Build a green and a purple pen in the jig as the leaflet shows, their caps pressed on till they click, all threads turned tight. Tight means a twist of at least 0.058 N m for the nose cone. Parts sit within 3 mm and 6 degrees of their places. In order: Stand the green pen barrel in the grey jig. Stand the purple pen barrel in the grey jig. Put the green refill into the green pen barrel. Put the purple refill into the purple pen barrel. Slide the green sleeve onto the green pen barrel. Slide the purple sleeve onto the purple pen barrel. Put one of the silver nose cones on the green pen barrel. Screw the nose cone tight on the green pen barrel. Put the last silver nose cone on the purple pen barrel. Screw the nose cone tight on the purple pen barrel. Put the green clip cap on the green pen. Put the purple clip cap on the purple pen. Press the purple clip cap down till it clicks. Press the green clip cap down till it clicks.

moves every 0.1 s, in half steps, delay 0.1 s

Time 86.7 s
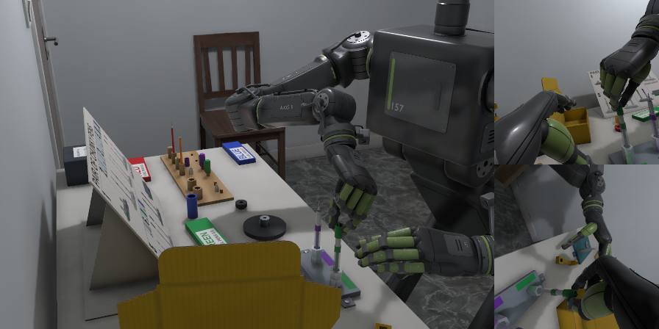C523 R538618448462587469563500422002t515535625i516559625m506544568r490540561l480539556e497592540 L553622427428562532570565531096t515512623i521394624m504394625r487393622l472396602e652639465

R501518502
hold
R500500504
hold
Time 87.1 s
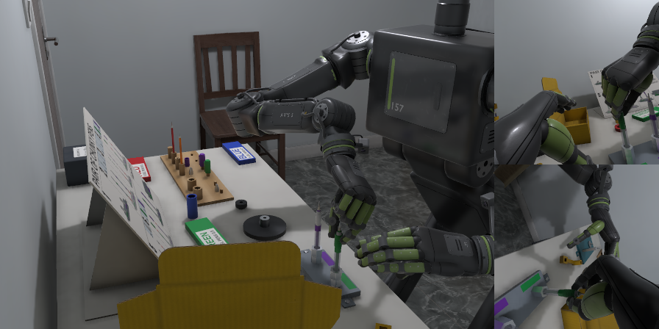C523 R538621448462587469563500422002t515535625i516559625m506544568r490540561l480539556e497593541 L553622427428562532570565531096t515512623i521394624m504394625r487393622l472396602e652639465

hold
Rt501505499i501496499
Rt500502500i500498500
Rt500499500i500501500l500500501
Rt500497500i499503500l500500501
Rt500495500i499505500l501500500
Rt500494500i499506500m500500502r500500502l500500501
Ri499503500m500499503l500500502
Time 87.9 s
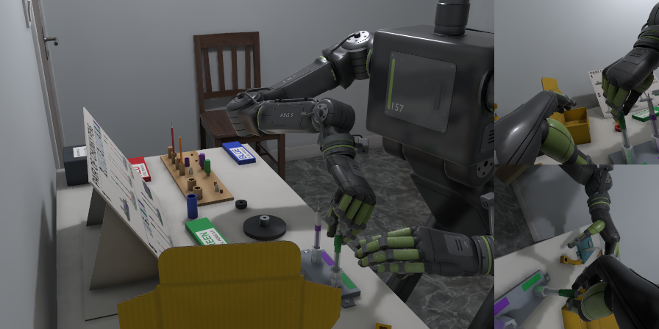C523 R538621449462587469563500422008t515531625i515563626m506544568r490540561l479539556e497593541 L553622427428562532570565531096t515512623i521394624m504394625r487393622l472396602e652639465

Rm500499504
Rm500499503r500500502l500500502
Rm500500502r500500502
Rm500501502r500500502
Rr500500502
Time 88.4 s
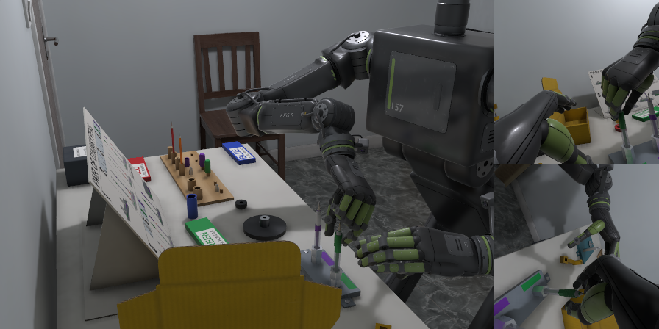C523 R538621449462587469563500422012t514527625i515566626m506543573r490540565l479539559e497593541 L553622427428562532570565531096t515512623i521394624m504394625r487393622l472396602e652639465

hold
hold
R501470502
R499442503
R494424513
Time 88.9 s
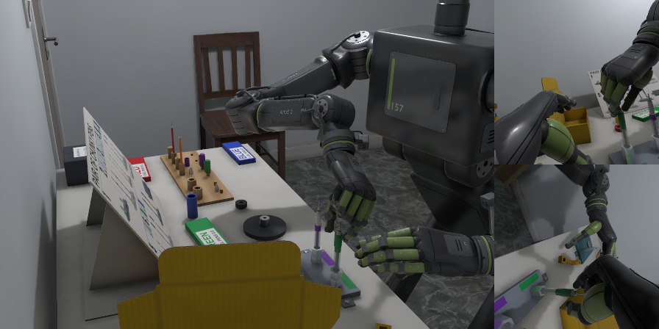C523 R538615449462587469563500422012t514527625i515566626m506544574r490540566l479539559e496590540 L553622427428562532570565531096t515512623i521394624m504394625r487393622l472396602e652639465

R484422527500502500500
R469442554500506500500
R454474579502508499500
R445498593501510497500e479492606
